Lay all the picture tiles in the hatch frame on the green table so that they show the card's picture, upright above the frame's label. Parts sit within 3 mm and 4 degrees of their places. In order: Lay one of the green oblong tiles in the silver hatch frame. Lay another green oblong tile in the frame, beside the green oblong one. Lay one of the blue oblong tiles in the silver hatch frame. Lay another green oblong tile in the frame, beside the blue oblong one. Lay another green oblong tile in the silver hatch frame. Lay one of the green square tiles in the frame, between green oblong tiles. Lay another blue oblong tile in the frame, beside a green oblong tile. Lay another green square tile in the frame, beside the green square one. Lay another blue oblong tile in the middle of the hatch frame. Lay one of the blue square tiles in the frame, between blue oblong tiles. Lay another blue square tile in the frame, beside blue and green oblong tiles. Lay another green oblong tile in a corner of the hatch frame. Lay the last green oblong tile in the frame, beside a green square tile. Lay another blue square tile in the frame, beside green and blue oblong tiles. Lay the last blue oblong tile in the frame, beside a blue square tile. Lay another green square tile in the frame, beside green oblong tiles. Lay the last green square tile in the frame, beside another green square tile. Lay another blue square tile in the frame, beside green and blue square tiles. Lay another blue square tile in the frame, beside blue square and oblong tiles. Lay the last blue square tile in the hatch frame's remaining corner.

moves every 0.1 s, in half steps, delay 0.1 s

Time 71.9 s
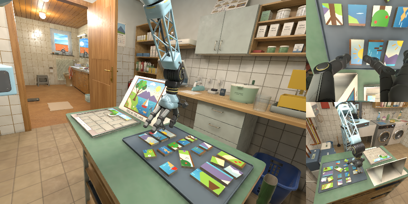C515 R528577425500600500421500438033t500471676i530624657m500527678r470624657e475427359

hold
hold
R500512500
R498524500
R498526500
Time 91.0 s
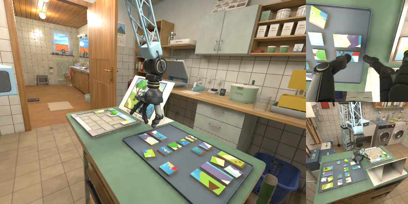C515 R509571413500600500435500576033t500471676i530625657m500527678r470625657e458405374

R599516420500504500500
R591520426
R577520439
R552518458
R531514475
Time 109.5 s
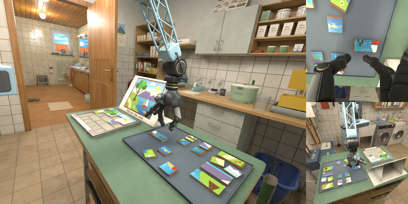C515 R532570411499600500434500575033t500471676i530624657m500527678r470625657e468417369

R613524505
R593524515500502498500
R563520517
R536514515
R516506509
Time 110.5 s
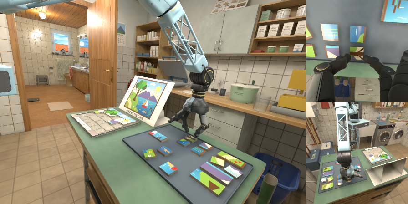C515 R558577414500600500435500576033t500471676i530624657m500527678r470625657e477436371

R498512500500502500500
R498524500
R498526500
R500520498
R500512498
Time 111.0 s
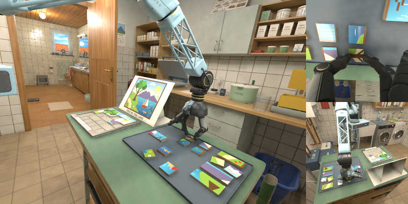C515 R557582414500600500436500577033t500471676i530624657m500527678r470625657e478439372

R500506500
hold
Rt500501500m500498500
Rt500505500m500495500
Rt500509500m500491500
Rt500508500m500493500
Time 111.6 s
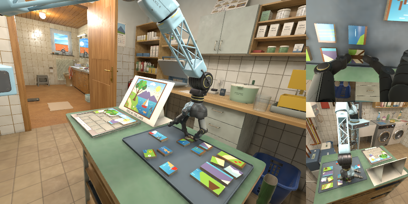C515 R557582414500600500436500577028t500474676i530624657m500525679r470625657e478439372

Rt500503499m500494498r500499501
Rt500506498i500496503m500490496r500495504
Rt500507497i500491507m500487495r500491508
Ri500492507
Ri500492506r500492506
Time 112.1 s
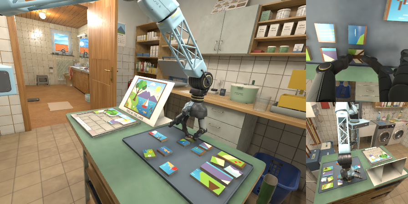C515 R557582414500600500436500577024t500476676i530618663m500523678r470618663e478439372

Ri500492506r500492506
Ri500492506r500492506
Ri500492505r500492505
R500498500i500493505r500495503
R500490500i500497502r500498501
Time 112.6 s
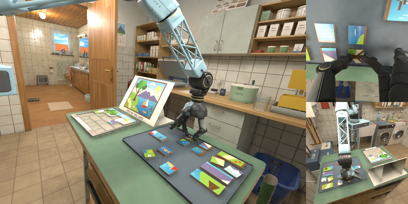C515 R557582414500600500436500577024t500476676i530606671m500522678r470606671e478439372

R500480500i500497502r500496502
R497472497i500502499r500495503
R485476487500502500500
R466484475r500496502
R442484469500504500500
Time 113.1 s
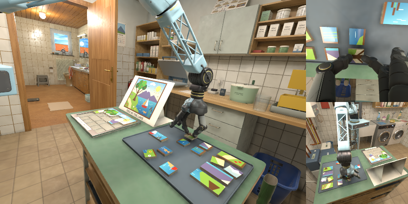C515 R555577412500600500437500577024t500476676i530605672m500522678r470602674e477435370

R420482470500508500500
R406484479500510500500r500498501
R398486491500510502500
R394488502500512502500
R394490510498514502500
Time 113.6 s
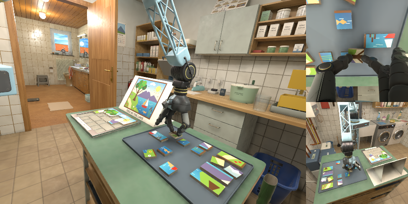C515 R529573407501600501444500583024t500475676i530606671m500522678r470598675e466414369

R395492518498516502500
R399492524498518502500
R400494527500518502500
R398496530500520502500
R399496536498522502500e448468556
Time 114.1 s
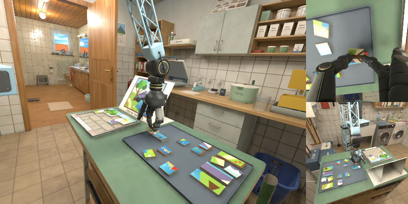C515 R502571413501600501459500591024t500475676i530606671m500522678r470598675e453402379

R402496537498524500500
R402498541498524500500
R405500543500526502500
R406500547500528502500
R406500549498530502500
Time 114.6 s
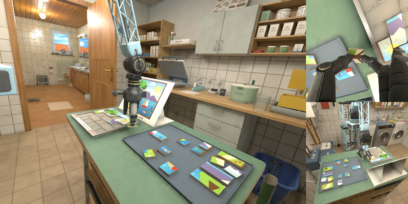C515 R475571424500600500483500599024t500475676i530606671m500522678r470598675e439396394

R407500552498530500500
R409502554500532500500
R412502557500534500500
R415504561500536500500
R416504565500536502500
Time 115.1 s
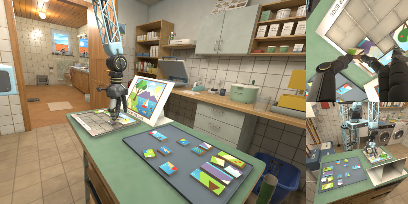C515 R451572440500600500515500599024t500475676i530606671m500522678r470598675e421394411

R420506566500538502500
R425506569500540500500
R426508575500542500500
R432510582500544500500e415520563
R444510581500544500500e417526561
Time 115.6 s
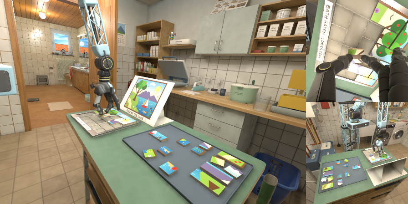C515 R431574459500600500551500586024t500475676i530606671m500522678r470598675e401397427

R457510575500538500500e435526549
R472510561500530500500e455524536
R486508542502520500500e472518524
R493504526502512500500e486510513
R498500511e495504505
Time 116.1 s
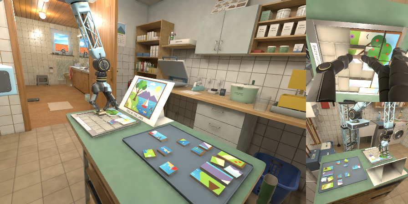C515 R423576474500600500572500570024t500475676i530606671m500522678r470598675e389403436

Re500502500
R500500500
R500500500500500500500
hold
hold
R500506500
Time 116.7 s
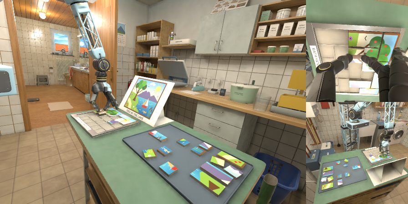C515 R423576474500600500572500570024t500475676i530606671m500522678r470598675e389403436

R500512500500502500500
R500516500
R500514500
R500508498
R500506500r500499500
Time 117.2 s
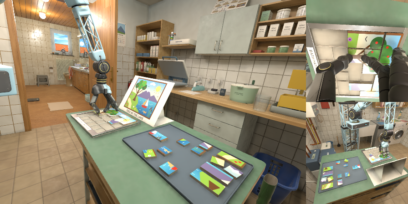C515 R423580474500600500572500569024t500475676i530606671m500522678r470598675e390405438

Rt500505498i500505496m500491497r500506496
Rt500499499i500514490m500499499r500516491
Rt500496500i500513491m500504500r500520488
Rt500495500i500512491m500505500r500517488
Ri500505496
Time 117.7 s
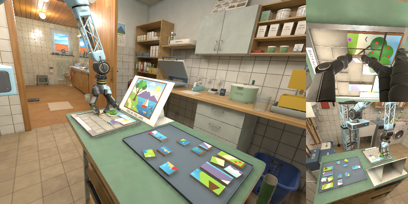C515 R423580474500600500572500569028t500473676i530617664m500525678r470616664e390406438

Ri500508493r500505496
Rt500499500
Ri500505495
Rr500505496
Rr500504496
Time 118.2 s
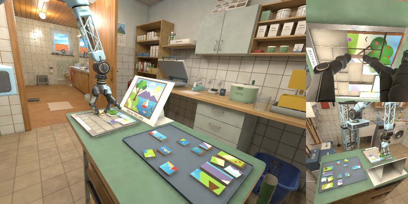C515 R423580474500600500572500569033t500471676i530624657m500527678r470621660e390406438

hold
Rr500504496
R500498498r500503497
R500490498
R503482497500502500500
R521476483500514500500r500503497
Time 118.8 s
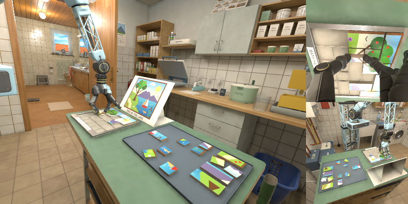C515 R423578474500600500573500569033t500471676i530624657m500527678r470620661e389404437

R540474467500528500500
R566474443500544500500r500503497
R585476427500558500500r500503497
R595480418500564500500r500503497
R597484418498562500500r500506494
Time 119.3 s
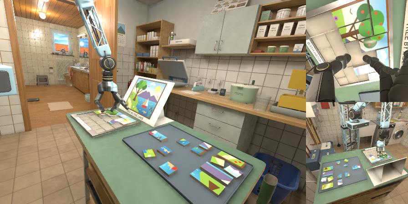C515 R442572458500600500595500531033t500471676i530625657m500527678r470618663e398399430

R595488418498562500500
R595490418500562500500
R597492418500562500500
R597494418500564500500
R595496418498564498500
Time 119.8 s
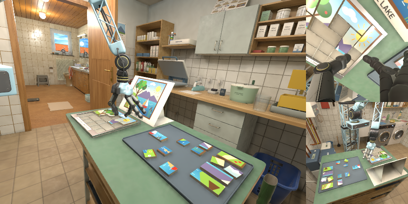C515 R468569436499600501596501472033t500471676i530625657m500527678r470619662e412400423

R595498417498562498500
R595498418500562500500
R597498418500562500500e550530496
R597500416498562498500
R596502420498562498500
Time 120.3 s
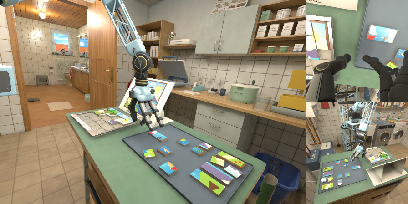C515 R494568414499600500564500423033t500471676i530625657m500527678r470619662e425407422

R595502418500562498500
R597504416500562498500
R595504417500562498500
R595504418500562498500
R597506418500562500500e566560482
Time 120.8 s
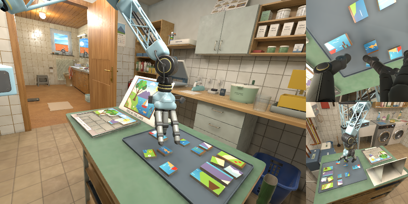C515 R520569392499600500510500401033t500471676i530625657m500527678r470619662e442419418

R597508418500562500500e565564480
R595510418500562498500e564564474
R595510418500562498500e564566466
R595514417500562498500e567570459
R595516418500562498500e564570454
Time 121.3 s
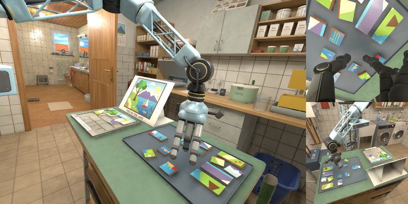C515 R546572369499600500453499412033t500471676i530625657m500527678r470619662e460438410

R585518427500556498500e559566451
R573518438500548498500e549560453
R550516457499534496500e534542466
R529512473499520496500e520526479
R512504491502510498500e507510492
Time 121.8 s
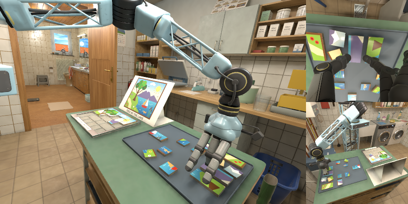C515 R563576355499600500423499437033t500471676i530625657m500527678r470619662e472452399

Re502502498
hold
R500500500
R500502500
R502512500
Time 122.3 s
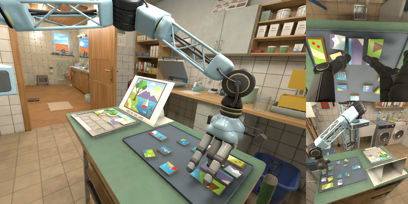C515 R564577355500600500422500438033t500471676i530625657m500527678r470619662e472453399

R504522499500498498500
R504524499
R502518502
R500512500
R500508500
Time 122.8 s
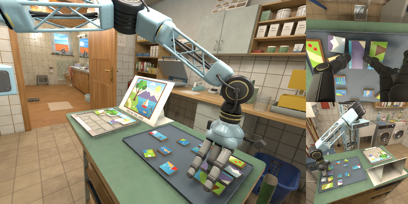C515 R565582355500600500422500437033t500471676i530625657m500527678r470619662e473456398

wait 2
Rt500501500
Rt500505500
Rt500508500
Rt500511500
Rt500501499i500499501m500495499r500505495
Rt500503499i500496504m500489498r500503498
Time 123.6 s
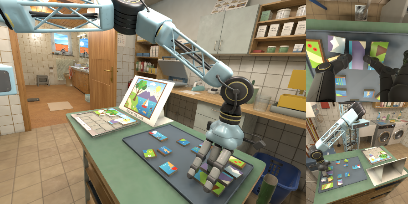C515 R565582355501600500422501437027t500477676i530625657m500528678r470619662e474456398

R498504498t500504498i500493506m500485496r500498502
Ri500492506r500494504
Rt500506498i500492506r500491506
Ri500492506r500492506
Ri500492505r500492505
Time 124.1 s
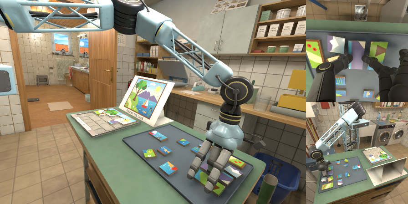C515 R564582355501600500422501437024t500476675i530615664m500524677r470612667e474456398

R500502500i500492505r500492505
R500498500i500492505r500494504
R500490500i500492505r500494503
R500480500i500492505r500495503
R498472502500498500500i500491504r500497501
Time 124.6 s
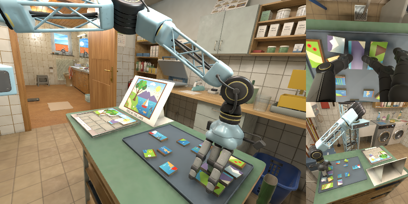C515 R564581354500600500422500437024t500476675i530603672m500523678r470602673e473455398

R486472513500490500500i500492504r500497501
R470476525500478500500
R451482541500464502500r500496502
R437482552498454502500r500496502e458452544
R427486560498448500500e449446548
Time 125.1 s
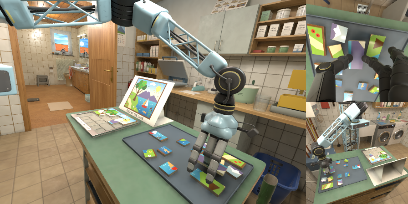C515 R557575361500600501437500423024t500476675i530595676m500523678r470598675e466444405

R422488566500444500500e448442542
R420488566500444502500e448442536
R422490566500444502500e449444531
R422492566500444502500
R421494564500444502500
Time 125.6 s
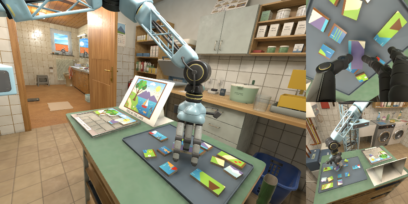C515 R536572378501600500484500401024t500476675i530594676m500523678r470595676e452428414

R421494564500444502500
R422496566500444500500
R422496566500444500500
R421496564498444502500e450462517
R422496566498444502500e450466517
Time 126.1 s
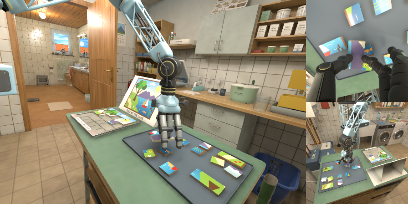C515 R515571396501600500537500407024t500476675i530594676m500523678r470595676e439415418

R422498566500444502500e455466510
R421498564500446502500
R421500564500446502500
R422500566500444502500
R421500564500444502500
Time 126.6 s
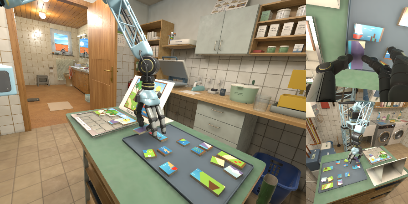C515 R496571411500600500575500434024t500476675i530594676m500523678r470595676e429407419

R423500563500444500500
R424502565502444502500
R422502566500444502500
R421502564500446502500e458488515
R421502564500446502500
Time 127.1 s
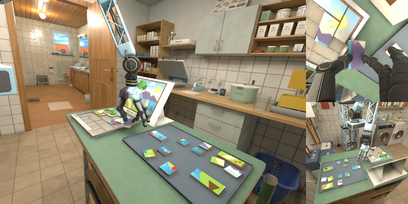C515 R472572431500600500599500487024t500476675i530594676m500523678r470595676e416400422

R421504564500444500500
R423506563502444500500
R422508566502444502500
R423508563500444502500
R425508563500446500500
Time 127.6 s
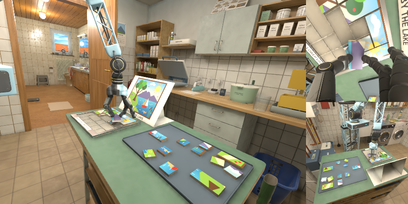C515 R451573448500600500592500539024t500476675i530594676m500523678r470595676e407399426

R435510553500454500500
R449510541500464502500
R467508527500476502500
R481504516502486500500
hold
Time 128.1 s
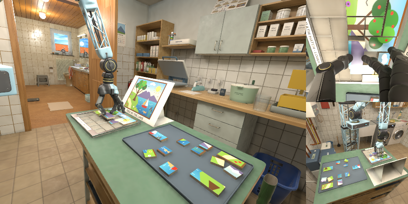C515 R438576459500600499574501567024t500476675i530594676m500523678r470595676e401401430

R498500500
hold
hold
R500506500500498500500
R502512500
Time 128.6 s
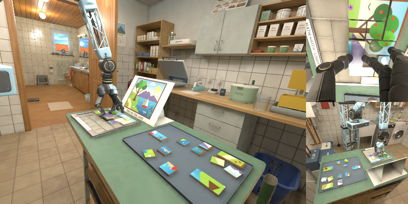C515 R436576460500600500572500569024t500476675i530594676m500523678r470595676e401401430

R502516500
R502514500
R500510500
R500506500
Rt500503499i500508496m500492498r500507496
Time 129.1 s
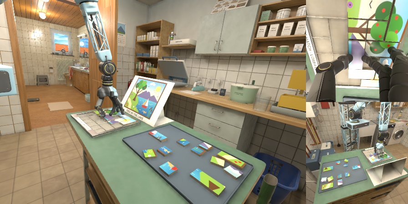C515 R437580460500600500572500570024t500476675i530594676m500523678r470595676e403403431

Rt500499500i500517491m500499500r500517491
Rt500495500i500523486m500504500r500528482
Ri500520486
Ri500515488r500514489
Ri500509492
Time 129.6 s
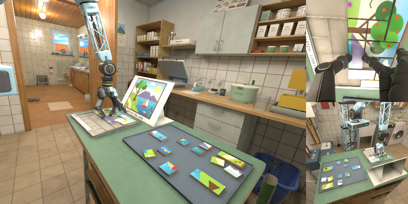C515 R437580460500600500572500570030t500472676i530617663m500526678r470621660e404403431

hold
hold
R500492500i500501500
R503482495
R513476477
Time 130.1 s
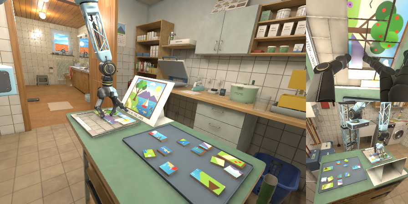C515 R437579460500600500572500570033t500471676i530625656m500527678r470624658e403402430

R531472455500502500500
R559472432500504500500
R582474415498506500500e553478450
R598480412e563486448
R600484413500504500500e566492447
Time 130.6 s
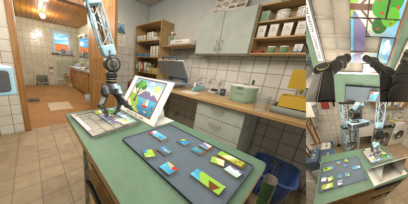C515 R451572444500600500574500568033t500471676i530625657m500527678r470624658e414396418

R603488415500506500500e566496447
R603490417500506500500e565502447
R603494419500504500500e563508450
R606494420500504500500
R608494422500506500500
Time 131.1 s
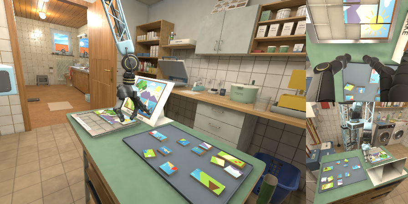C515 R479569421500600500576500565033t500471676i530625657m500527678r470624658e432397404

R608496422500506500500
R606500422500506498500
R608500422500504498500
R609500424500504498500
R609502426500506500500
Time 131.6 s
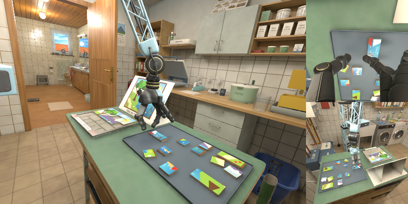C515 R509569400500600500579500561033t500471676i530625657m500527678r470624658e448403391

R611504427500506500500
R611504427500506498500e554544464
R611506427500504498500e552548466
R612506429500504498500
R612510429500506498500
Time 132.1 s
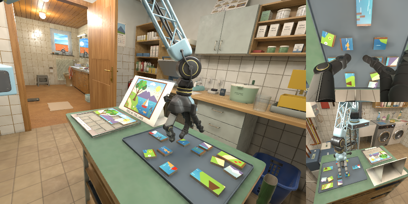C515 R539570381499600500582501557033t500471676i530625657m500527678r470624658e464416380

R614512431502506498500
R615514435502504498500
R613516437500504498500
R603520447500506498500
R589520459
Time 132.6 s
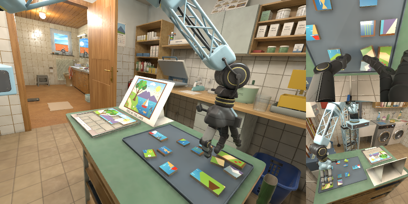C515 R569573363499600500584501553033t500471676i530625657m500527678r470624658e479438368

R564516472
R540512485
R518506496500502498500
hold
hold
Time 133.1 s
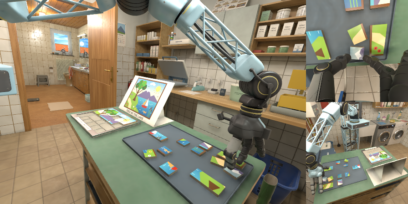C515 R582577358499600500586501552033t500471676i530625657m500527678r470624658e483448364

hold
hold
hold
R500512502
R500522502500502498500
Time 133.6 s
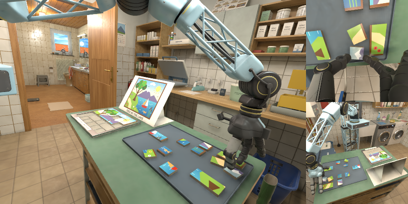C515 R582577358500600500586501552033t500471676i530625657m500527678r470624658e483449364

R500526502
R500518500
R500512500
R500506500
hold
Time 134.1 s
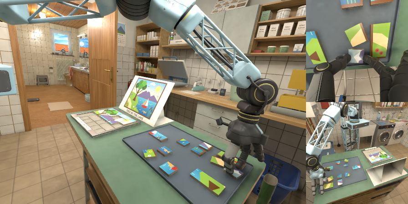C515 R582582358500600499586500551033t500471676i530625657m500527678r470624658e484451364

Rt500501500m500499500
R500502500t500504500m500496500
Rt500508500m500492500
Rt500511500m500490500
Rt500502499m500497499
Rt500504499i500497502m500492498r500498502
